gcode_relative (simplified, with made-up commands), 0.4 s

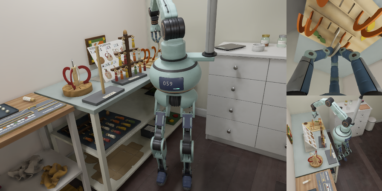R -622 -240 967, -17 2 -99, -27 -96 3, 0, tips 0 -11 146, 4 4 146, -6 5 144. Base. Camera 1241 202 1283, -87 -28 -40, -28 96 -7

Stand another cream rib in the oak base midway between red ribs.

G91 G1 X64.2 Y-17.1 Z61.6 A1.6 B-2.2 C10.8 S6.7
M100 (index) -1.2 -0.1 -1.2
